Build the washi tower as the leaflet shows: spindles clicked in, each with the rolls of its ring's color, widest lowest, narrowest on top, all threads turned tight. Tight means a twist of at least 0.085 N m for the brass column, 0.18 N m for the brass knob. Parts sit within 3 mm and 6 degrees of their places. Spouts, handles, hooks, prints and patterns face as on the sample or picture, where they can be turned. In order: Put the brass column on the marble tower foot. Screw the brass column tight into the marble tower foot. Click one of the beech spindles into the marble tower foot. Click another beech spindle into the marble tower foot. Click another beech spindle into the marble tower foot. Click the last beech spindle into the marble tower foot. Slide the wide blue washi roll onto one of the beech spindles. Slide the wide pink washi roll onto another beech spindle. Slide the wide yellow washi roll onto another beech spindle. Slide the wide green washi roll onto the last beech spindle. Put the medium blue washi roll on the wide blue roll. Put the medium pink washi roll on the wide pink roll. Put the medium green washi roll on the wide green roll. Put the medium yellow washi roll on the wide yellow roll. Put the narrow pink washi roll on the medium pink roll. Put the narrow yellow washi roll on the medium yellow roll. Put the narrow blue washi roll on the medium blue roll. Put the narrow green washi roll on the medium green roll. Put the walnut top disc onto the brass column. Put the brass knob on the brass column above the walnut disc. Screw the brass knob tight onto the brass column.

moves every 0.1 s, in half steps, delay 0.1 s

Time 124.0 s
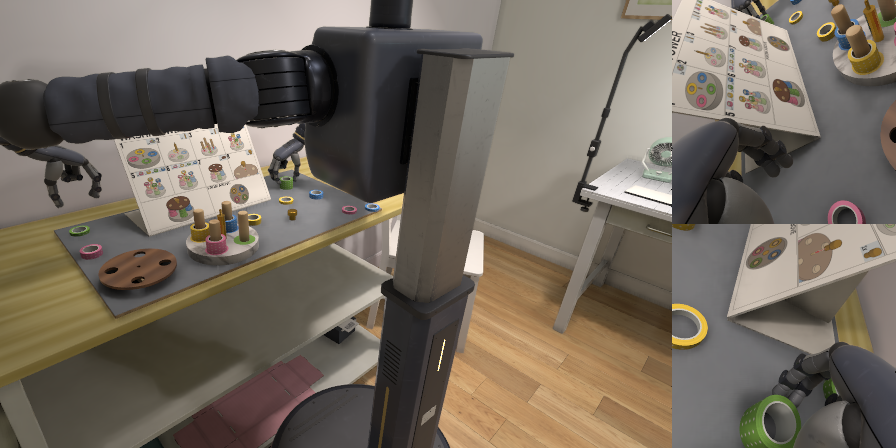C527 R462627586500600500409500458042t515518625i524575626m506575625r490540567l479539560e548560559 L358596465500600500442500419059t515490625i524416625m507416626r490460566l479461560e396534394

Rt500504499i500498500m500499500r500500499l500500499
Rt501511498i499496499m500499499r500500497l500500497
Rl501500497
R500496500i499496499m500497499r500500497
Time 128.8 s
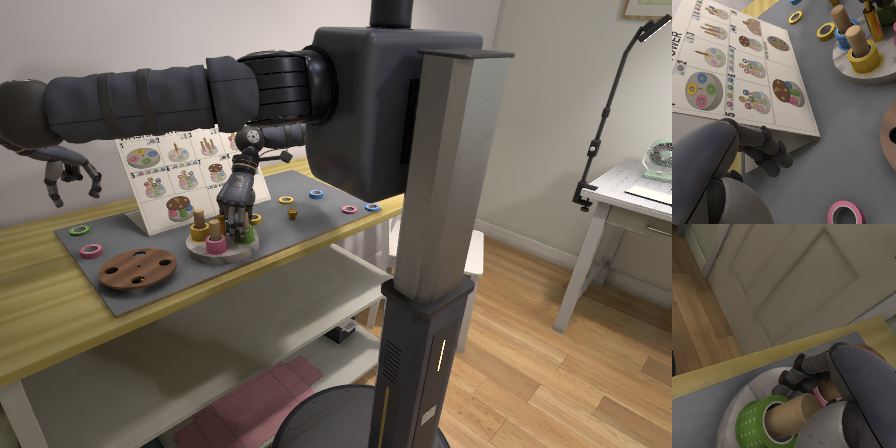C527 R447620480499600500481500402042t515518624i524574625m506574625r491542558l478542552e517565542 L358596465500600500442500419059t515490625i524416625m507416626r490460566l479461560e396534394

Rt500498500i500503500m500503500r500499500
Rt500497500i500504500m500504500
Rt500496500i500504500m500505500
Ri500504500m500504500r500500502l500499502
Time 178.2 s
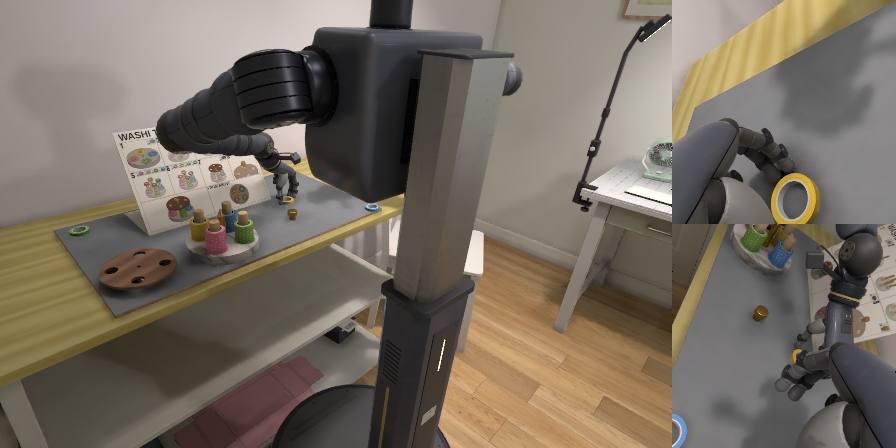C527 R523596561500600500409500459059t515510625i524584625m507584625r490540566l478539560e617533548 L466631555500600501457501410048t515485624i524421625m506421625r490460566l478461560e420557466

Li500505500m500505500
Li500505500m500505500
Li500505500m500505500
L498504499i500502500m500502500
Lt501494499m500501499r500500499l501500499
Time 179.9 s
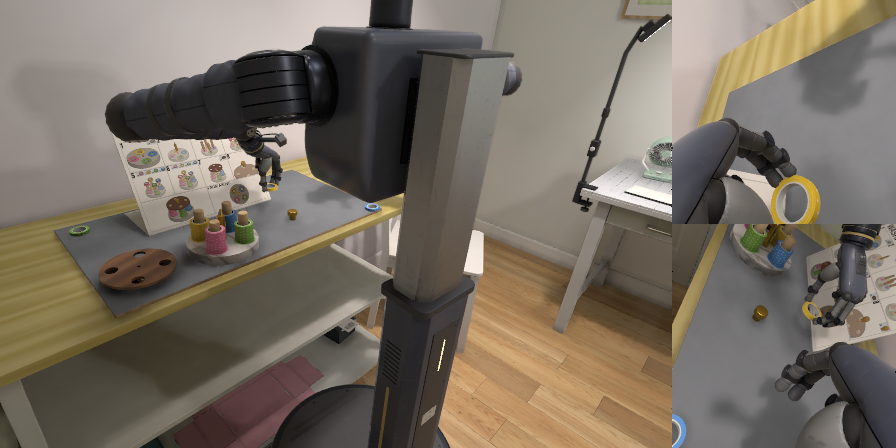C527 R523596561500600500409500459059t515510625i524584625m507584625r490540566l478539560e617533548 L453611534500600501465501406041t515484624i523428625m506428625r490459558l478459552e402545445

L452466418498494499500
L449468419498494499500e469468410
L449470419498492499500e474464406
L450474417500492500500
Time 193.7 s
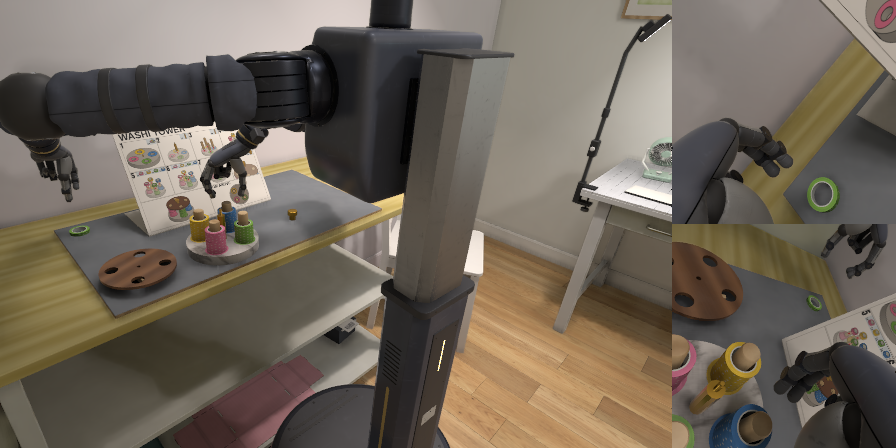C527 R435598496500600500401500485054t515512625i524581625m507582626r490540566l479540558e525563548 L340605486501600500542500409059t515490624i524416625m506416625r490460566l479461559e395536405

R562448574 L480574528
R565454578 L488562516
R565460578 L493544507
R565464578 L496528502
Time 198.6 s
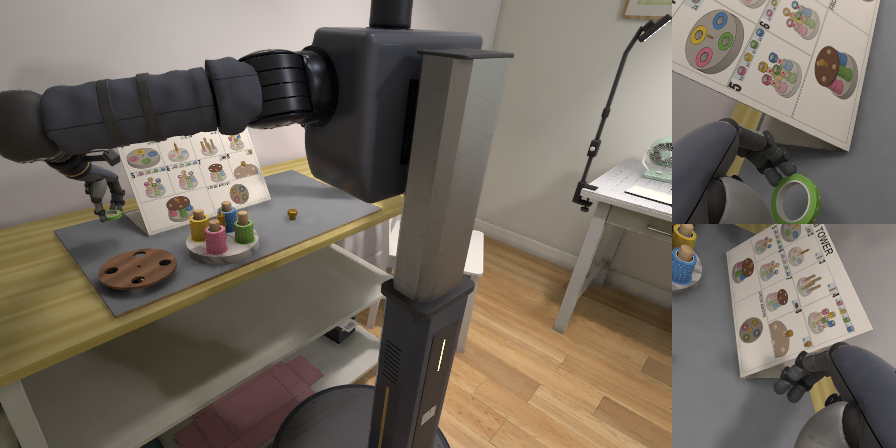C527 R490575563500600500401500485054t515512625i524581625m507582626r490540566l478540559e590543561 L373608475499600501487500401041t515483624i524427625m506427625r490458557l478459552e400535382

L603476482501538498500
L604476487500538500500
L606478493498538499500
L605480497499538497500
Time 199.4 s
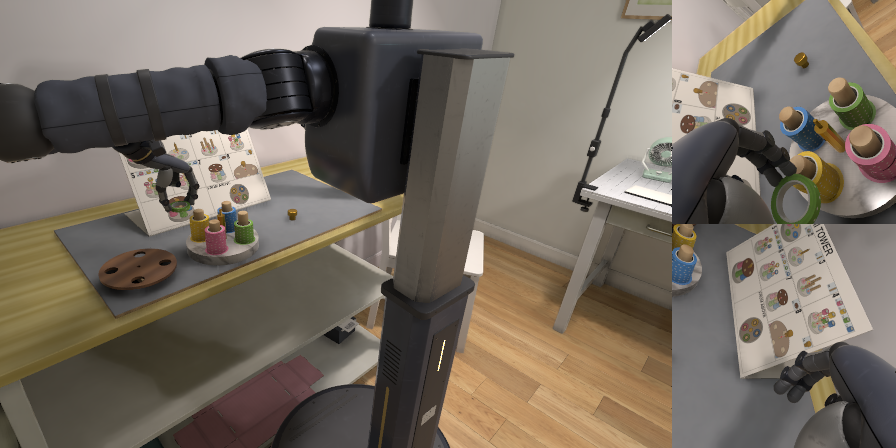C527 R490575563500600500401500485054t515512625i524581625m507582626r490540566l478540559e590543561 L418600472499600500437500422041t515483624i524427625m506427625r490458557l478459552e401534379

L605496521498538499500e478508555
L602502526498536499500e478518566
L585508527501530498500e484526568
L563512523501524498500e487520558
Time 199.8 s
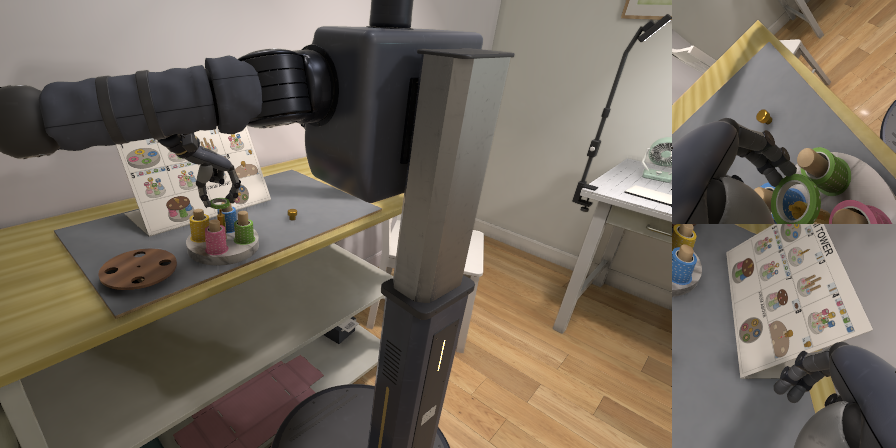C527 R490575563500600500401500485054t515512625i524581625m507582626r490540566l478540559e590543561 L440599477499600500418499443041t515483624i524427625m506427625r490458557l478459552e397537392

L541516514500516500500e492516542
L521516508500510500500
L509510501
hold
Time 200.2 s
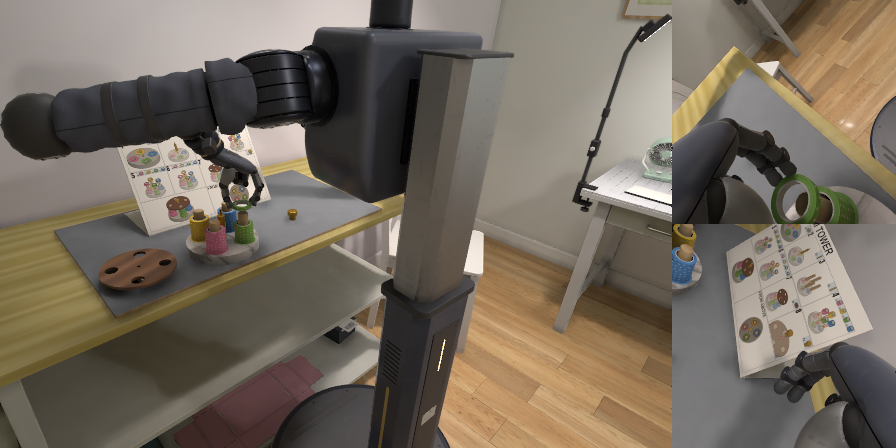C527 R490575563500600500401500485054t515512625i524581625m507582626r490540566l478540559e590543561 L448602480499600500412500452041t515483624i524427625m506427625r490458557l478459552e396540399

L500500500
hold
hold
L497506501
L497512501
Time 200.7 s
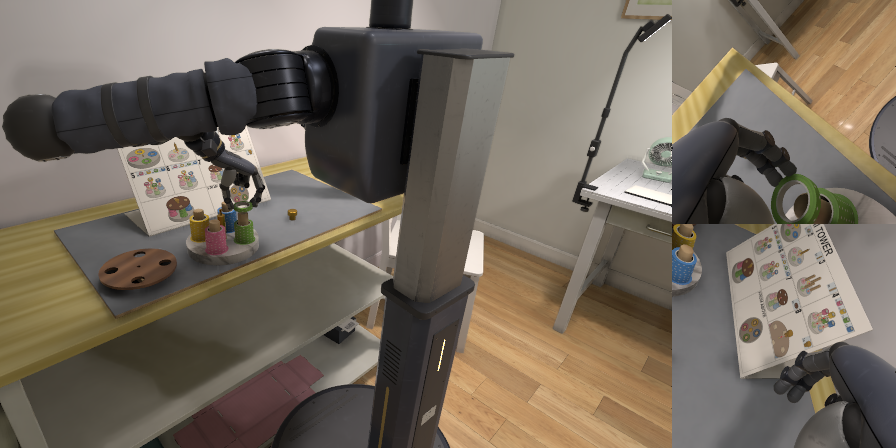C527 R490575563500600500401500485054t515512625i524581625m507582626r490540566l478540559e590543561 L448603480500600500412500452041t515483624i524427625m506427625r490458557l478459552e396540399

L498516499
L500520500
L500524500
L500526500
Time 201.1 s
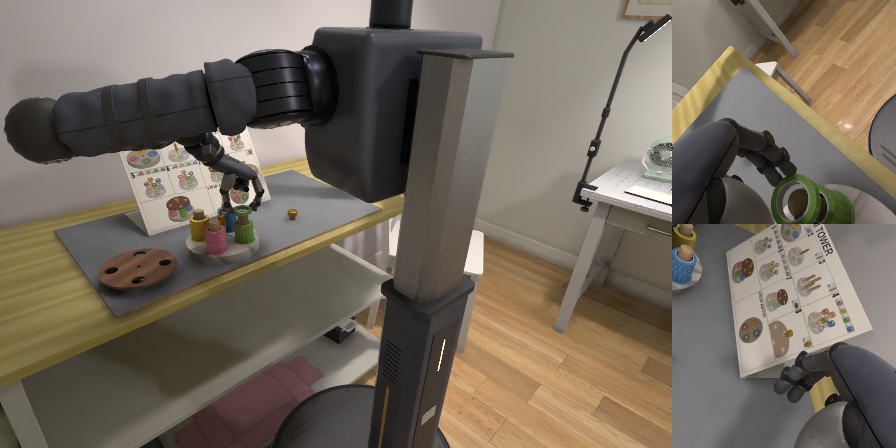C527 R490575563500600500401500485054t515512625i524581625m507582626r490540566l478540559e590543561 L447607480500600500412500452041t515483624i524427625m506427625r490458557l478459552e396542399

L500526500
L500522500
L500516500
L500510500t501494500i500503500m500502500r500499500
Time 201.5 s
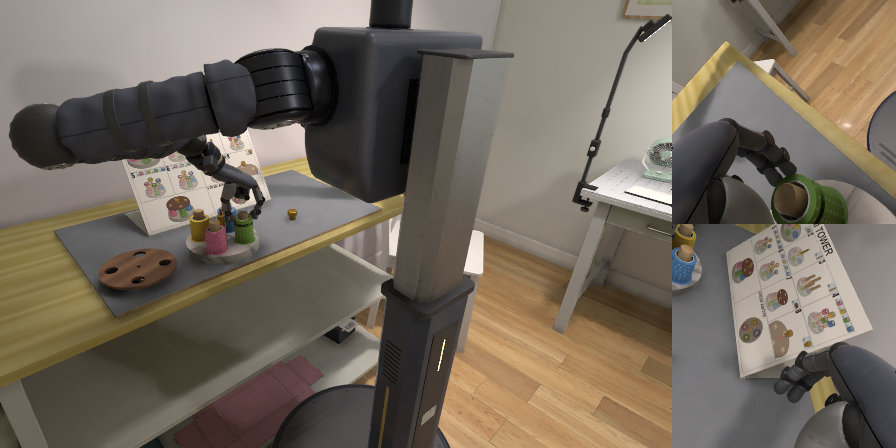C527 R490575563500600500401500485054t515512625i524581625m507582626r490540566l478540559e590543561 L447612480500600500412500452041t515483624i524427625m506427625r490458557l478459552e397544400

Lt500498500i500501500m500501500r500499500
L500500500500502500500t500501500i500499500m500499500r500501500
L500500500t500502500i500498500m500498500r500501500
Lt500503500i500497500m500497500
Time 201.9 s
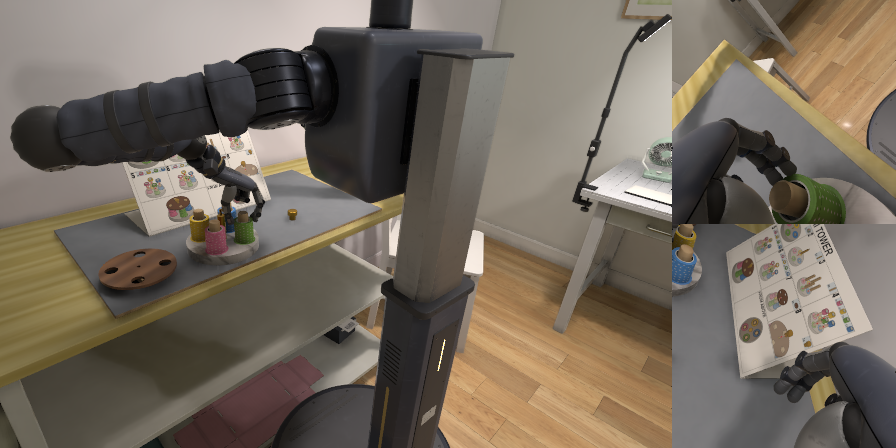C527 R490575563500600500401500485054t515512625i524581625m507582626r490540566l478540559e590543561 L447613480500600500412500452043t515484625i524425625m506426625r490459557l478459552e397544400

Lt500504500i500496500m500496500
Li500495500m500494500r500500502l500501503
Lr500499504
Lr500501506
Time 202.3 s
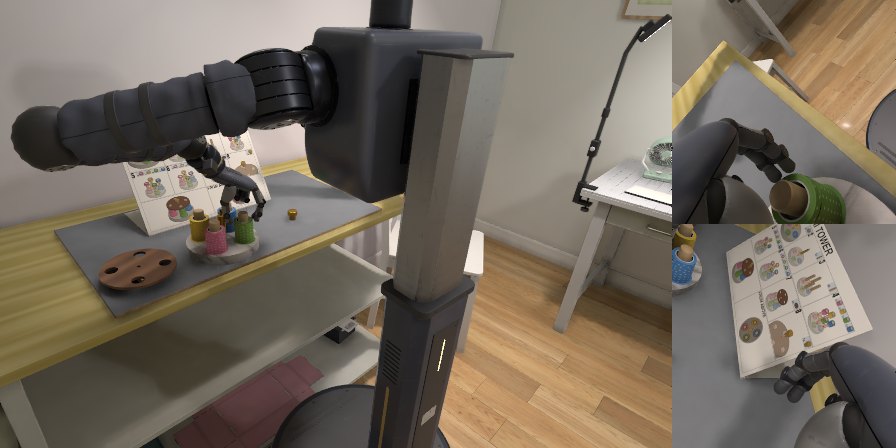C527 R490575563500600500401500485054t515512625i524581625m507582626r490540566l478540559e590543561 L447613480500600500412500453052t515488625i524421625m507420626r490459559l478460554e397544400

L500498500r500500504l500500502
L501488498
L500474500r500500502l500500502
L500458500
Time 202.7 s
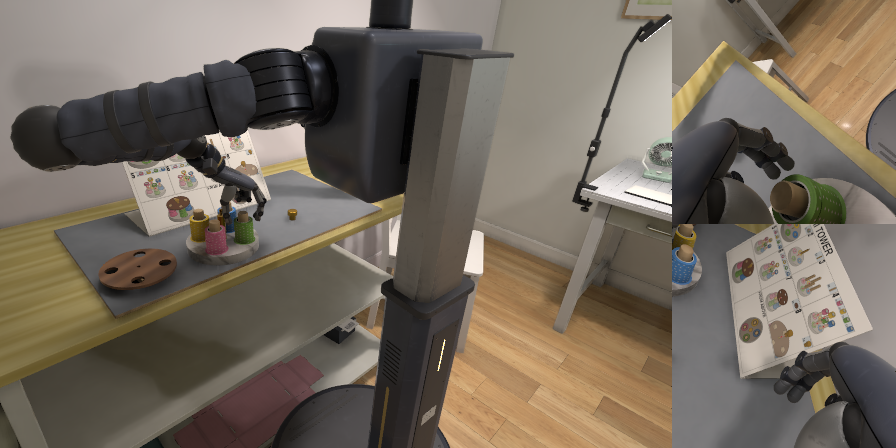C527 R490575563500600500401500485054t515512625i524581625m507582626r490540566l478540559e590543561 L447611480500600500412500453054t515488625i524419625m507419626r490459563l478460556e397543400

L500448500r500500502l501500502
L500452500r500501501
L500464500
L500480500l500500501
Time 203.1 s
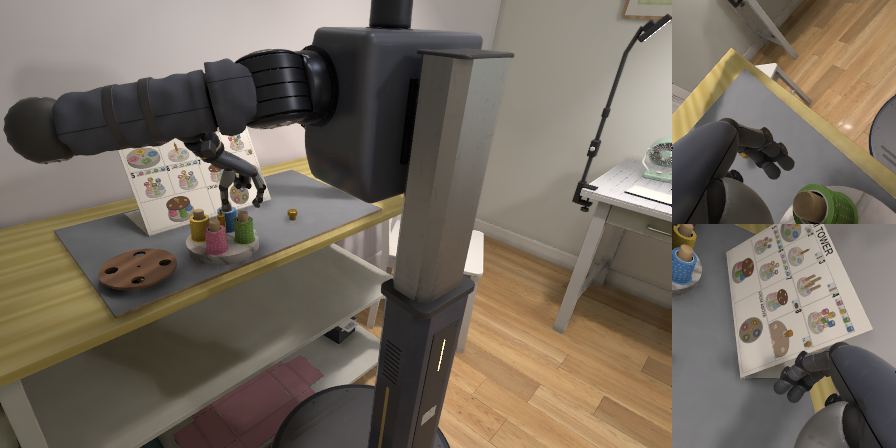C527 R490575563500600500401500485054t515512625i524581625m507582626r490540566l478540559e590543561 L447601480500600500412500453054t515488625i524419625m507419626r490460566l479460558e396540399

L500494500l500501501
hold
hold
Li500498500m500501500
Lt500505501i498492501m499511495
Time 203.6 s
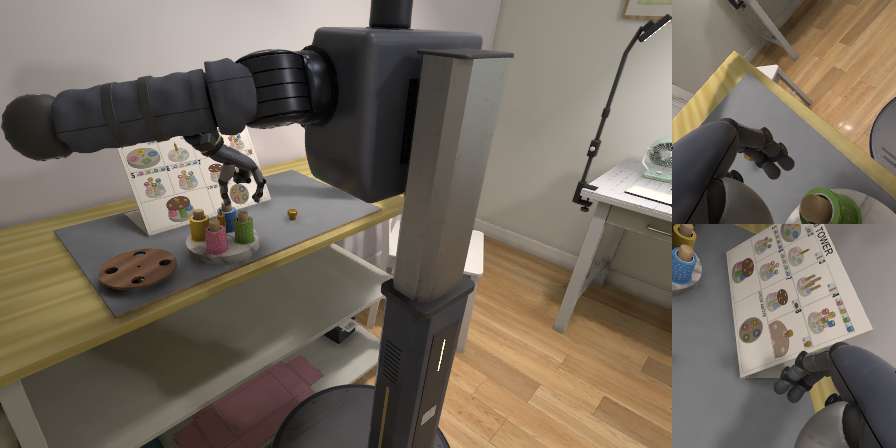C527 R490575563500600500401500485054t515512625i524581625m507582626r490540566l478540559e590543561 L447600480500600500412500453054t515488625i524419625m507419626r490460566l478461559e396540399

Lt500514501i495484501m498529479
Lt500520499i494480499m499534460
Lt500518497i494484497m501523458
Li496492497m501509476
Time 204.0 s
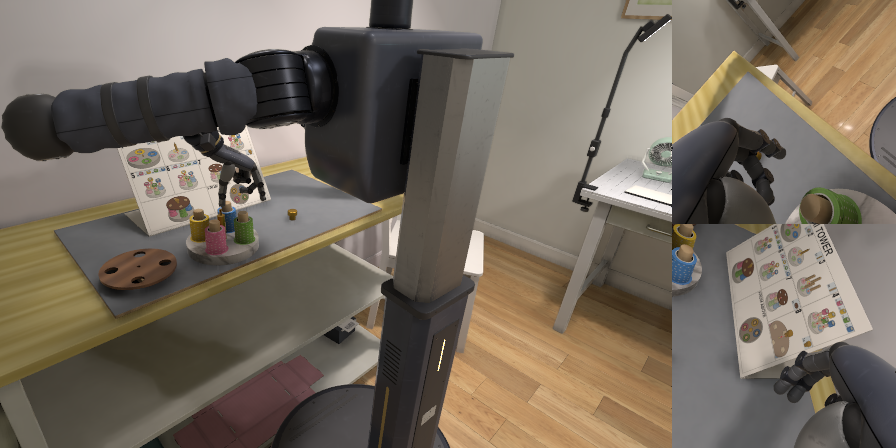C527 R490575563500600500401500485054t515512625i524581625m507582626r490540566l478540559e590543561 L447600480500600500412500453066t515507624i518397625m505455586r490460566l478461559e396540399

Lt500505499m501502492
Lm500500495
hold
Lm500500497
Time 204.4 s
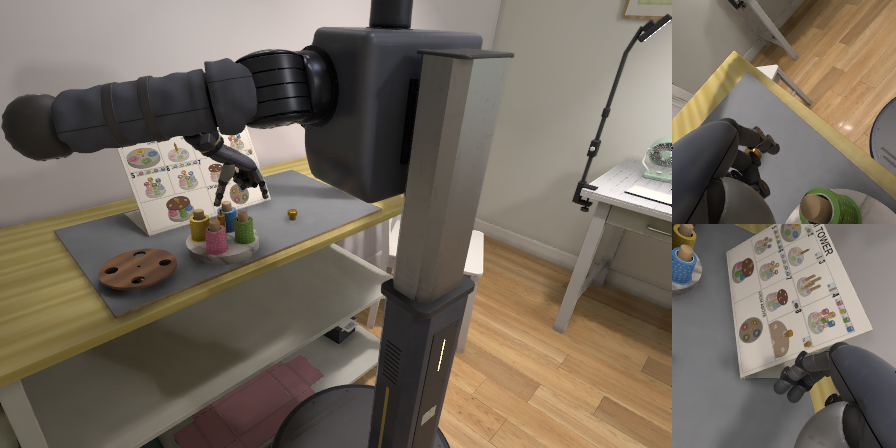C527 R490575563500600500401500485054t515512625i524581625m507582626r490540566l478540559e590543561 L447600480500600500412500453072t515512623i516395623m506456575r490460566l478461559e396540399

hold
L495492497t500499500i499505502
L485480490500502500500t500495501i499510503m500500498r500499499l501500499
L467476477t500498500i500504501m500500499r500499500l501500500e505478470
L445482463500504500500t500497501m500500501r500500501e508474449
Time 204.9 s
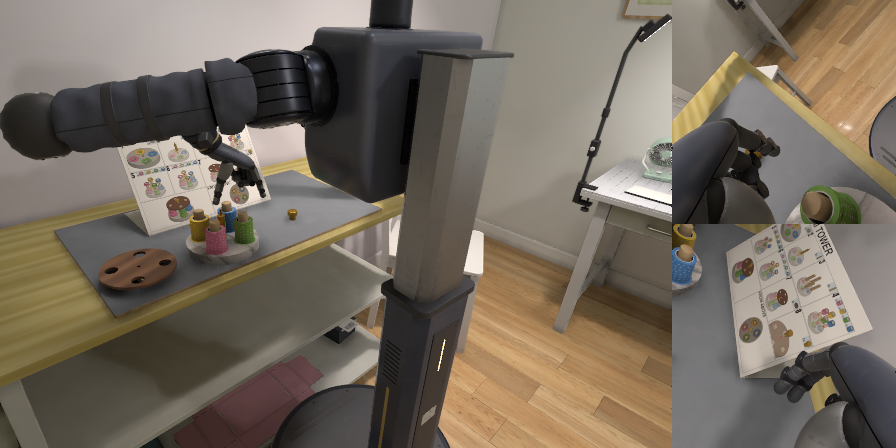C527 R490575563500600500401500485054t515512625i524581625m507582626r490540566l478540559e590543561 L445597479500600500412500453065t515509624i515401626m506456573r490460565l479461559e396537395

L427494450500504500500m500500501r500500501l500500501
L417506444500504500500
L412516441500506500500
L411522442498506499500
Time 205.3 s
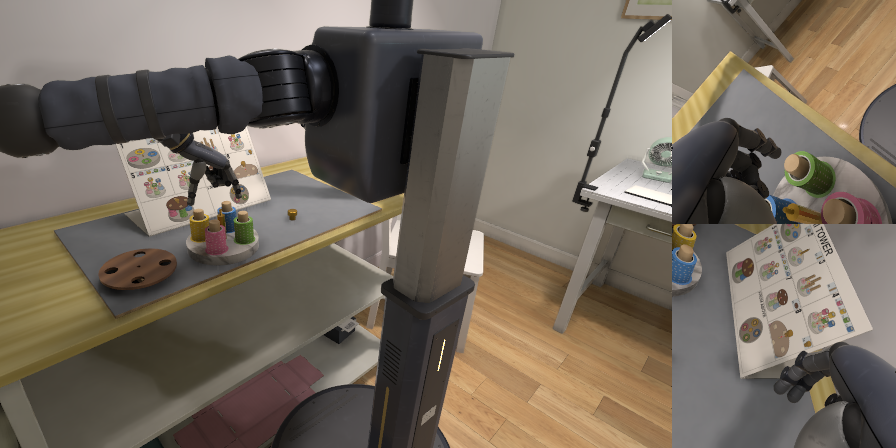C527 R490575563500600500401500485054t515512625i524581625m507582626r490540566l478540559e590543561 L429597468500600501410500456065t515507624i515399625m506456574r490460566l479461560e400533382

L414528444498506499500
L416534445499506502500
L418542447499506502500
L420548448500506500500
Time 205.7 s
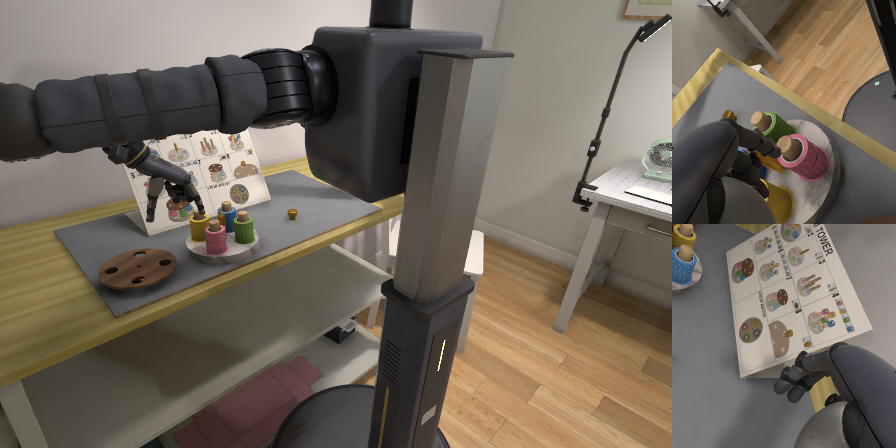C527 R490575563500600500401500485054t515512625i524581625m507582626r490540566l478540559e590543561 L410603455500600500408500460064t515507624i515399625m506456574r490460566l479461560e403533376

L429550451500506500500
L445550463
L464544478499504502500
L481532488
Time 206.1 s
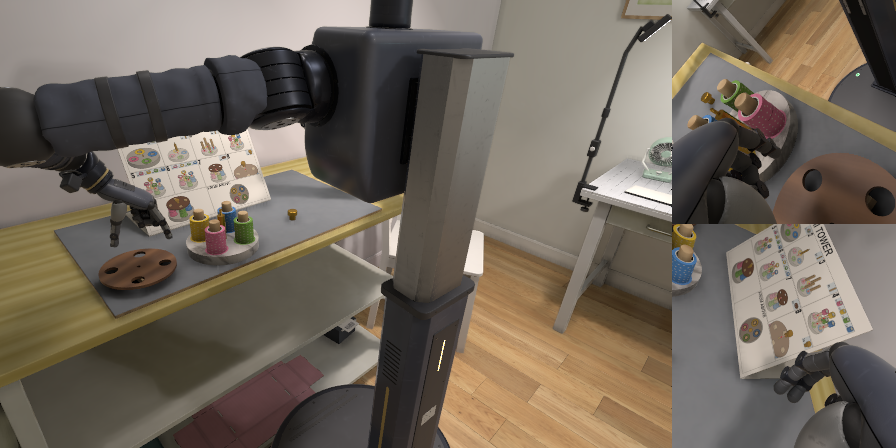C527 R490575563500600500401500485054t515512625i524581625m507582626r490540566l478540559e590543561 L397614446501600500407501463064t515507624i515399625m506456574r490460566l479461560e403535376

L493520496
L498508499
hold
hold
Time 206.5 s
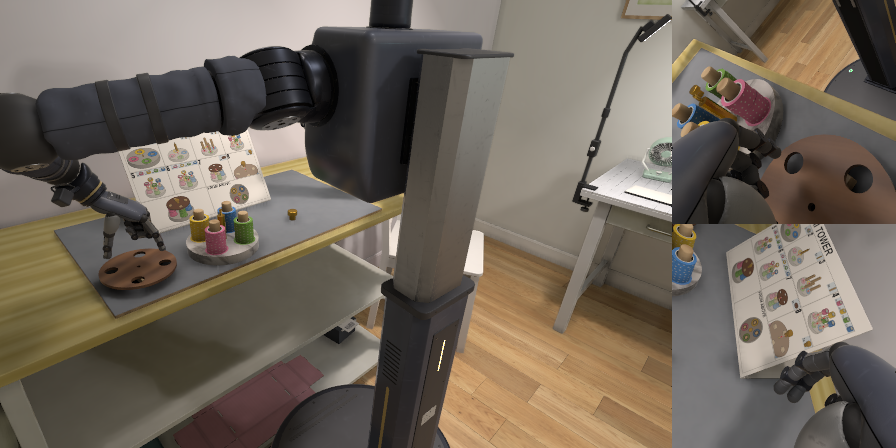C527 R490575563500600500401500485054t515512625i524581625m507582626r490540566l478540559e590543561 L395618445500600500407500464064t515507624i515399625m506456574r490460566l479461560e403536377

L500510500e497496505
L500520500
L500528500
L500532500
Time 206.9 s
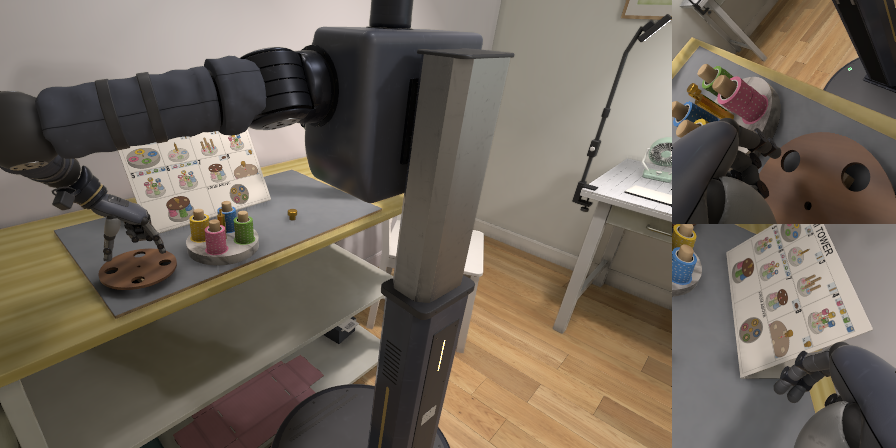C527 R490575563500600500401500485054t515512625i524581625m507582626r490540566l478540559e590543561 L395620445500600500407500464064t515507624i515399625m506456574r490460566l479461560e402536379

L500530500
L502524501
L500516500
L500508500t500496500i500506501
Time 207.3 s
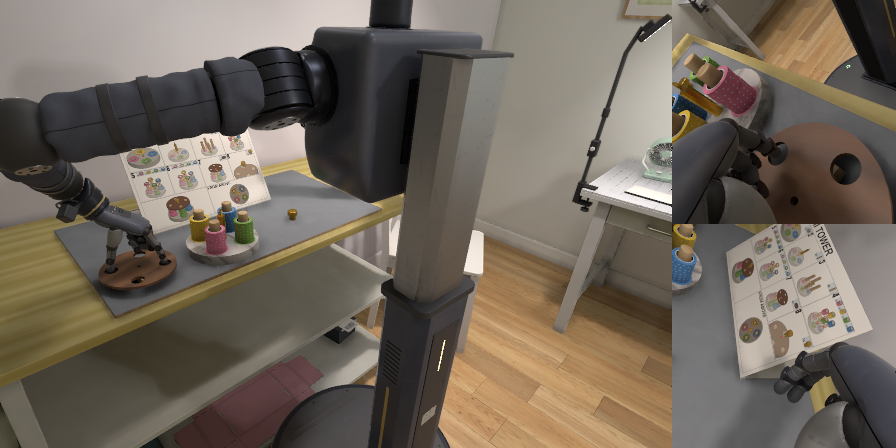C527 R490575563500600500401500485054t515512625i524581625m507582626r490540566l478540559e590543561 L395626445500600500407500464064t515507624i515399625m506456574r490460566l479461560e401538381

Lt500495500i500507501
Li500506500
Lt500496500i500504500
Lt500496500i500504500
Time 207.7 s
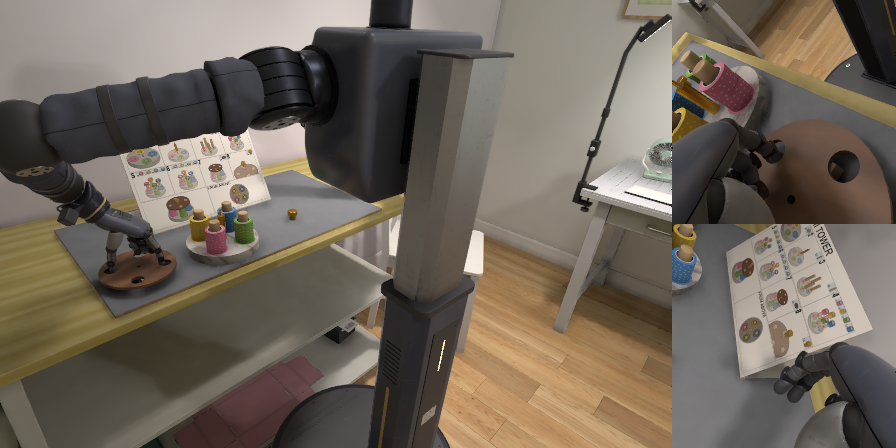C527 R490575563500600500401500485054t515512625i524581625m507582626r490540566l478540559e590543561 L395627445500600500407500464056t515502624i515406625m506456574r490460566l479461560e401538381

Lt500499500i500501500
Lt500496501i500506501m500500499r500500499l500500499
Lt500493501i500508501m500500497r500500497l501500497
hold
L500496500t500492501m500500497r500500497l501500497
L500480500m500500497r500500497l500500497
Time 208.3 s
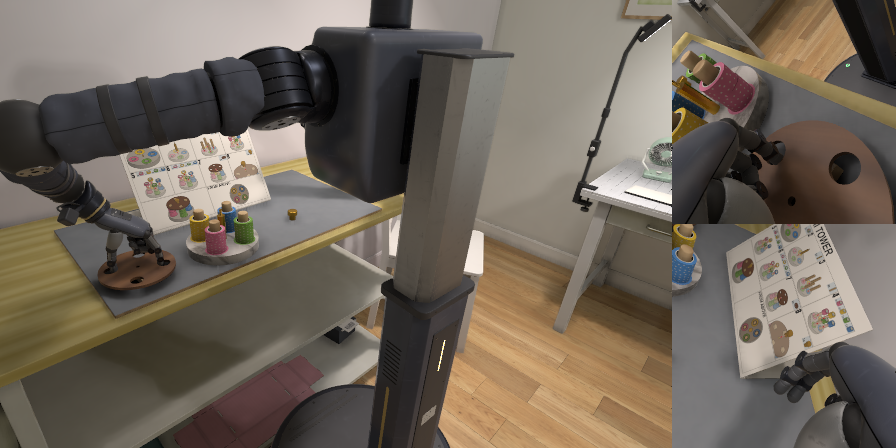C527 R490575563500600500401500485054t515512625i524581625m507582626r490540566l478540559e590543561 L395627445500600500407500464054t515501625i515408626m506456572r490460563l479461557e401538381

L503458502500504500500m500500497r500500497
L509434508500508500500m500500497r500500497l500500498
L517418515500512500500
L533414530500516500500m500500497r500499498l500499498
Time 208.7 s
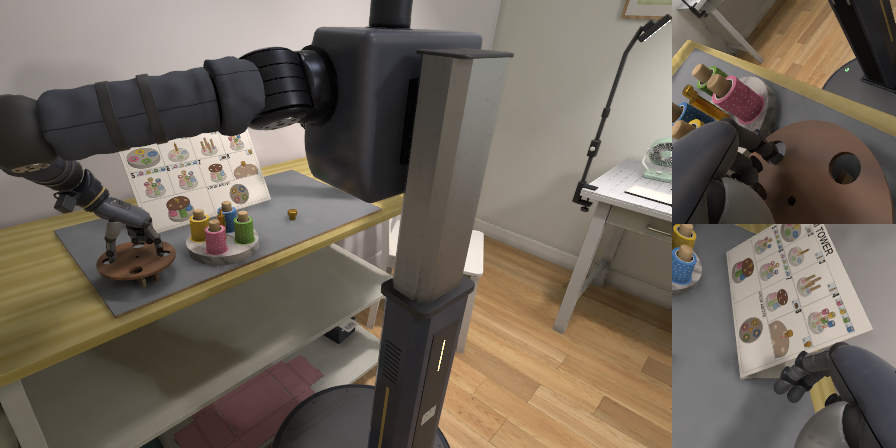C527 R490575563500600500401500485054t515512625i524581625m507582626r490540566l478540559e590543561 L396616446500600500405500468054t515501625i515408626m506456568r490460560l479461554e402535378

L549420542500518500500
L562436555500518500500
L571452563498518499500m500499499r499499499l500499499e481502545
L577466569498518499500e477504559
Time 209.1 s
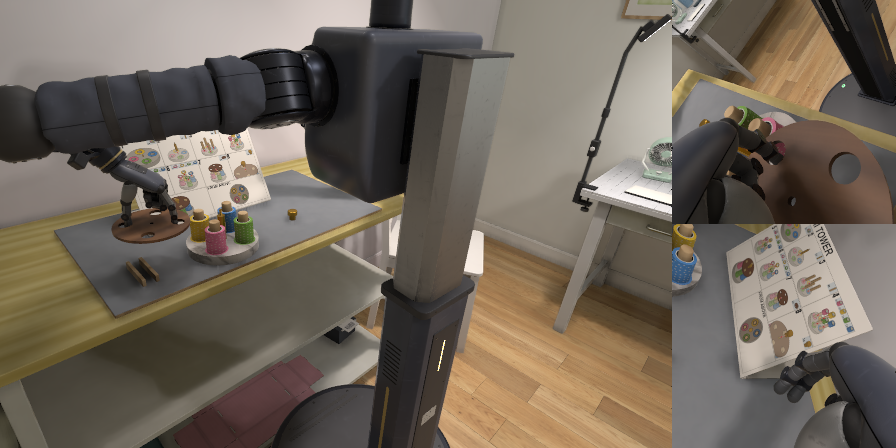C527 R490575563500600500401500485054t515512625i524581625m507582626r490540566l478540559e590543561 L407601456499600500402500480054t515501625i515408626m506456565r490459558l479460552e400534383

L581478571500518500500e478510569
L582492572501518498500e480516577
L579502570501518498500
L566512557500514500500
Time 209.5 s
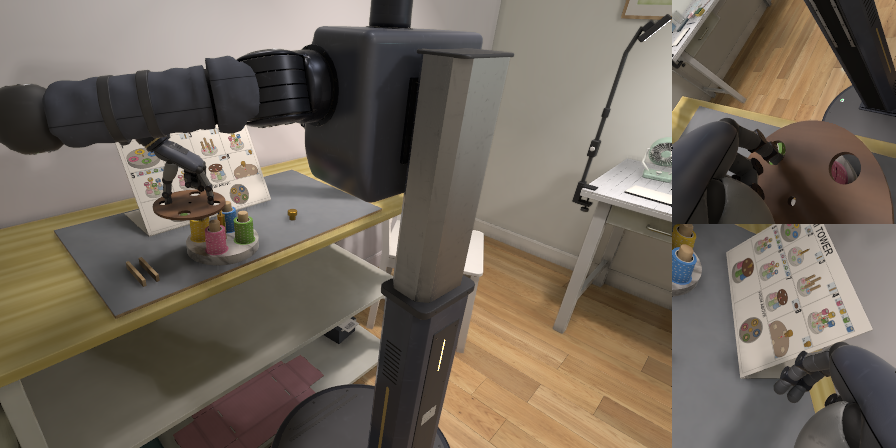C527 R490575563500600500401500485054t515512625i524581625m507582626r490540566l478540559e590543561 L425597471500600500400500494054t515501625i515408626m506455565r490459558l478459552e395537399

L551522543500512500500
L529526525501508498500
L513522510501504498500
L503512502
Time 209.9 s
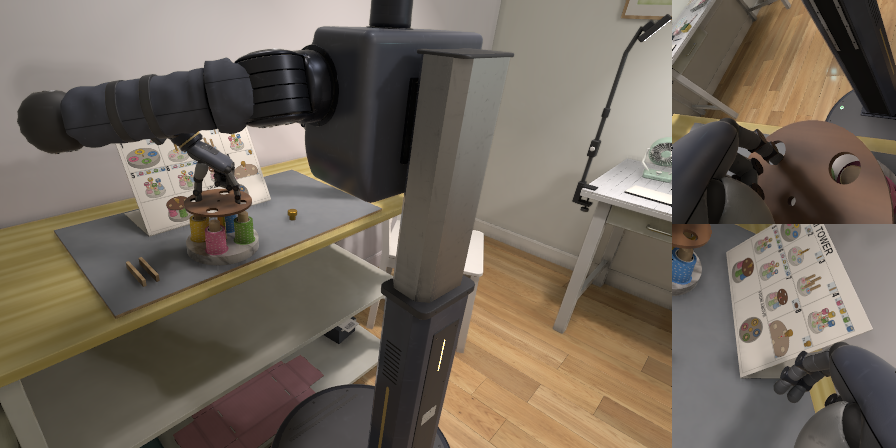C527 R490575563500600500401500485054t515512625i524581625m507582626r490540566l478540559e590543561 L434602480500600499400500502054t515501625i515408626m506455565r490459558l478459552e395541409

hold
L500500500502500501500
hold
hold
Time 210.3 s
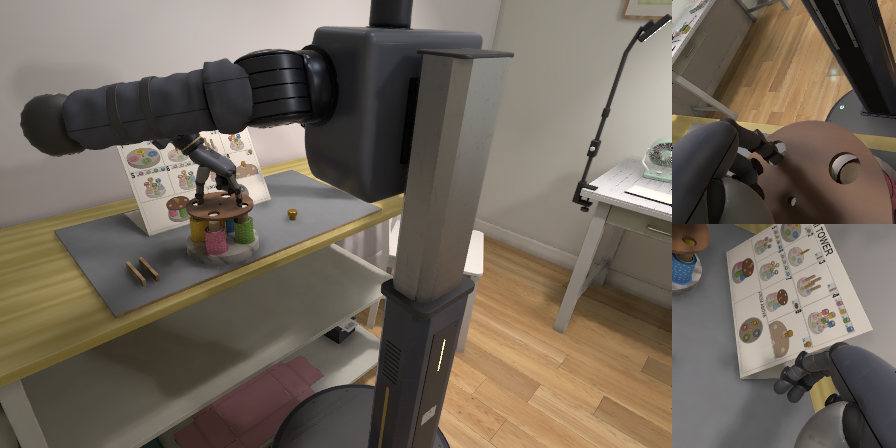C527 R490575563500600500401500485054t515512625i524581625m507582626r490540566l478540559e590543561 L434603480500600500400500502054t515501625i515408626m506455565r490459558l478459552e395541409

L500500500
L498502499
hold
L500502500
hold
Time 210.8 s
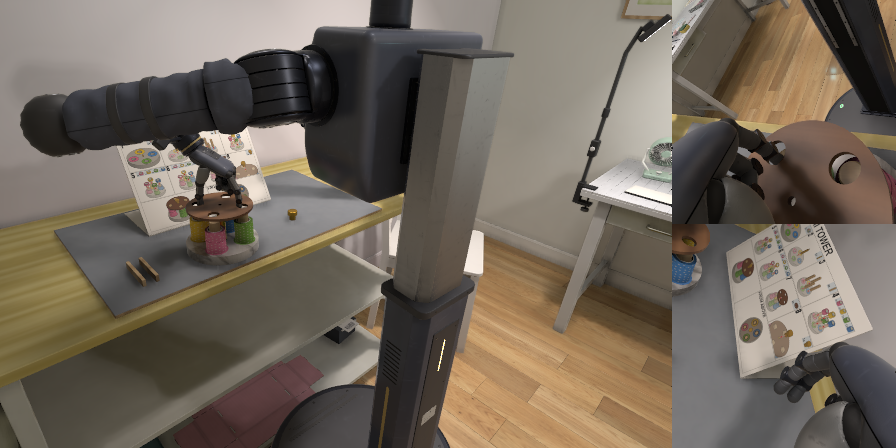C527 R490575563500600500401500485054t515512625i524581625m507582626r490540566l478540559e590543561 L434603480500600500400500502054t515501625i515408626m506455565r490459558l478459552e395541409

hold
L500500500
L500504500
L500506500
L500506500
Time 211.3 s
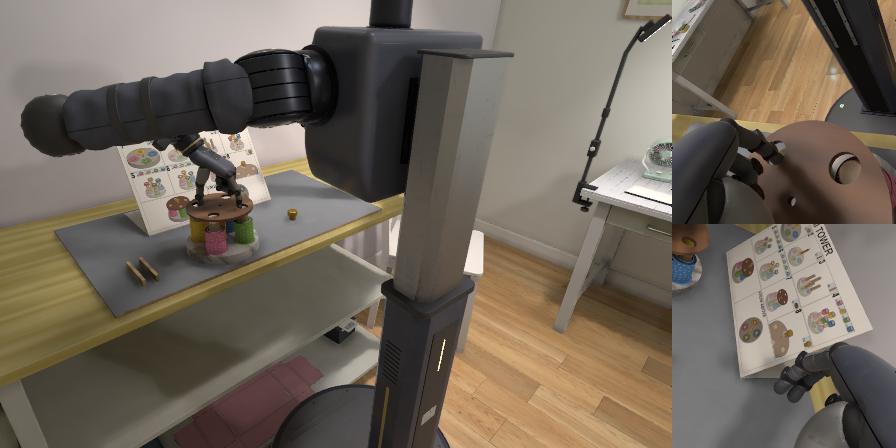C527 R490575563500600500401500485054t515512625i524581625m507582626r490540566l478540559e590543561 L434604480500600500400500502054t515501625i515408626m506455565r490459558l478459552e395542409

L498506499
L498506499
L500504500
L502504501t500495500i500505500r500499500
